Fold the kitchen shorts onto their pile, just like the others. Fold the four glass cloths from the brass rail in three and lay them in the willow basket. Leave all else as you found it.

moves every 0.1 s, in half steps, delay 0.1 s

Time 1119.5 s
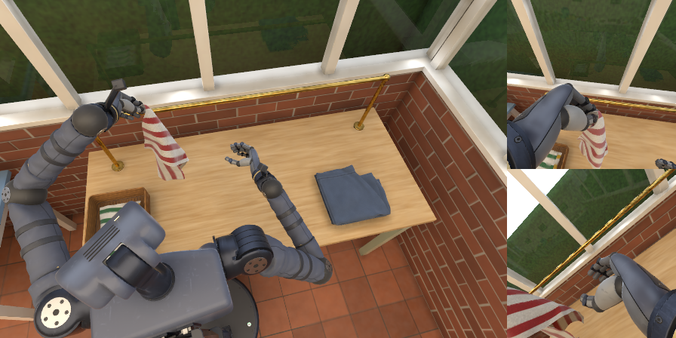C560 R486730398408521533534500594040t515519624i521575625m504574625r488575621l473576609e562750295 L421669398550579537559500419000t515458625i521447626m504452626r487453622l473451609e353680332

hold
hold
hold
hold
hold
hold
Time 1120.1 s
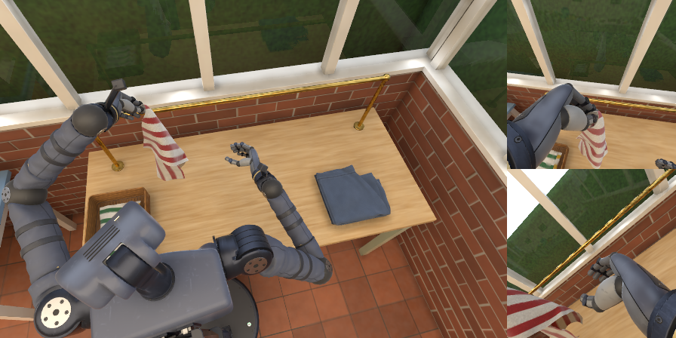C560 R486730398408521533534500594040t515519624i521575625m504574625r488575621l473576609e562750295 L421669398550579537559500419000t515458625i521447626m504452626r487453622l473451609e353680332

hold
hold
hold
hold
hold
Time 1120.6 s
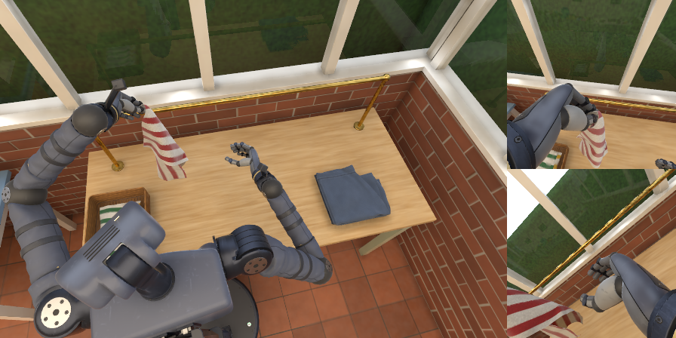C560 R486730398408521533534500594040t515519624i521575625m504574625r488575621l473576609e562750295 L421669398550579537559500419000t515458625i521447626m504452626r487453622l473451609e353680332

hold
hold
hold
hold
hold
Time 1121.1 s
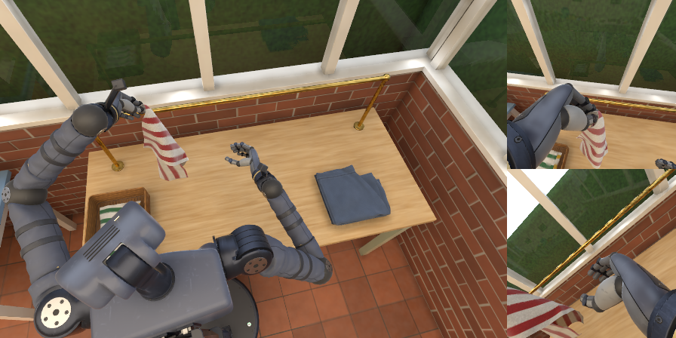C560 R486730398408521533534500594040t515519624i521575625m504574625r488575621l473576609e562750295 L421669398550579537559500419000t515458625i521447626m504452626r487453622l473451609e353680332

hold
hold
hold
hold
hold
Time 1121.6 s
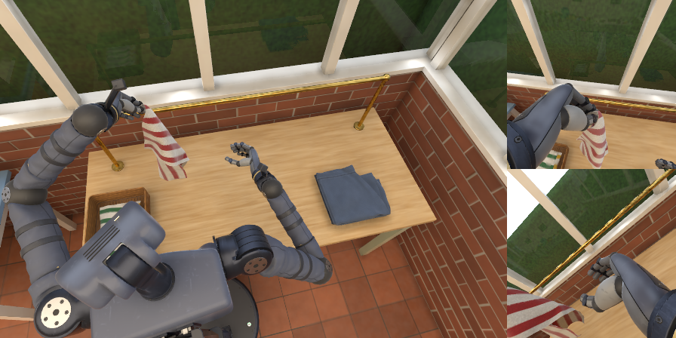C560 R486730398408521533534500594040t515519624i521575625m504574625r488575621l473576609e562750295 L421669398550579537559500419000t515458625i521447626m504452626r487453622l473451609e353680332

hold
hold
hold
hold
hold
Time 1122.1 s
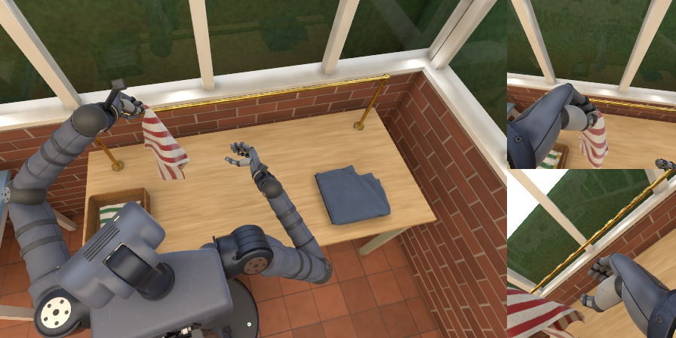C560 R486730398408521533534500594040t515519624i521575625m504574625r488575621l473576609e562750295 L421669398550579537559500419000t515458625i521447626m504452626r487453622l473451609e353680332

hold
hold
hold
hold
hold
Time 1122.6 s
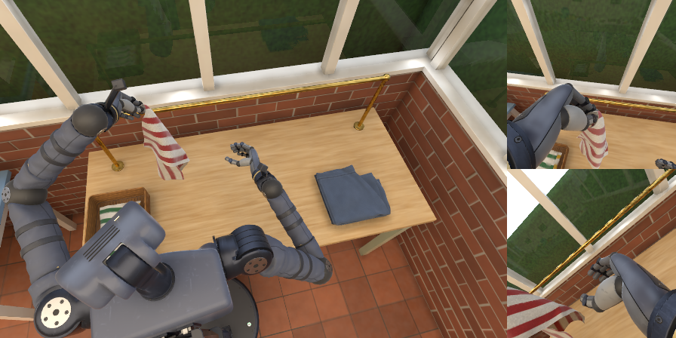C560 R486730398408521533534500594040t515519624i521575625m504574625r488575621l473576609e562750295 L421669398550579537559500419000t515458625i521447626m504452626r487453622l473451609e353680332

hold
hold
hold
hold
hold
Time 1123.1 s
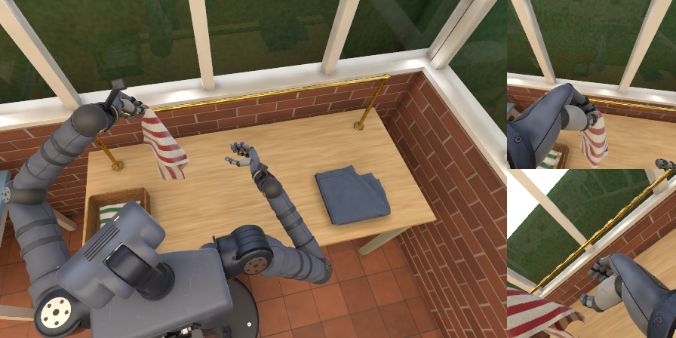C560 R486730398408521533534500594040t515519624i521575625m504574625r488575621l473576609e562750295 L421669398550579537559500419000t515458625i521447626m504452626r487453622l473451609e353680332

hold
hold
hold
hold
hold
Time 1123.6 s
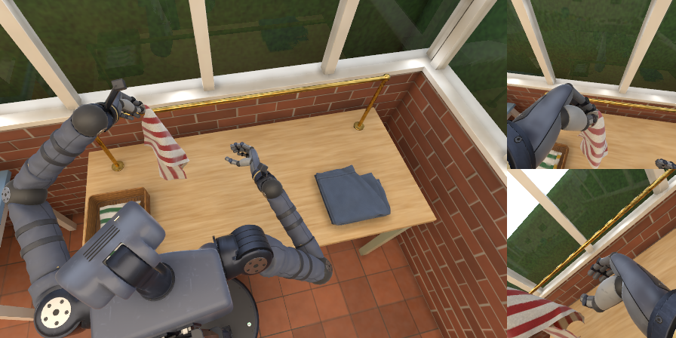C560 R486730398408521533534500594040t515519624i521575625m504574625r488575621l473576609e562750295 L421669398550579537559500419000t515458625i521447626m504452626r487453622l473451609e353680332

hold
hold
hold
hold
hold
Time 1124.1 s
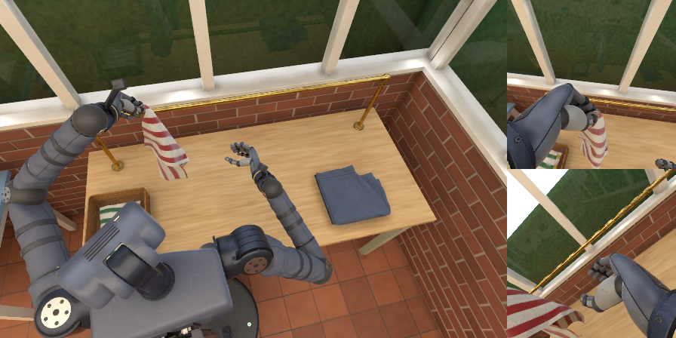C560 R486730398408521533534500594040t515519624i521575625m504574625r488575621l473576609e562750295 L421669398550579537559500419000t515458625i521447626m504452626r487453622l473451609e353680332

hold
hold
hold
hold
hold
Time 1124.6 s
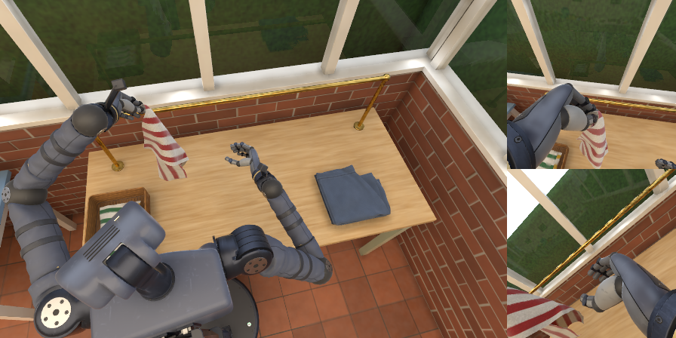C560 R486730398408521533534500594040t515519624i521575625m504574625r488575621l473576609e562750295 L421669398550579537559500419000t515458625i521447626m504452626r487453622l473451609e353680332

hold
hold
hold
hold
hold
